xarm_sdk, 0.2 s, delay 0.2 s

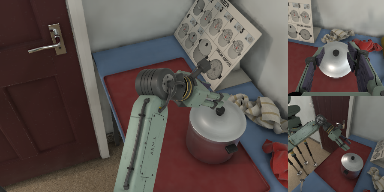R 853 -206 315, 79 -14 -59, -17 -99 0, 54. Camera 351 -474 914, 44 49 -75, 74 -67 0
arm.set_servo_cartesian([853.1, -206.1, 315.4, -179.8, -53.5, -10.0])
arm.set_gripper_position(381)

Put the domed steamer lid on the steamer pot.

finish()
